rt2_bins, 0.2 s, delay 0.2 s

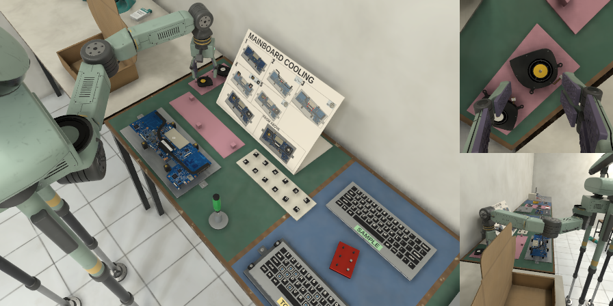R 804 239 47, 0 0 -100, -68 73 0, 67. Base. Camera 193 -644 974, 38 45 -81, 77 -64 0

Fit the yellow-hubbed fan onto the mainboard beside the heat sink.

0 129 128 127 128 128 128 112 128 128 128
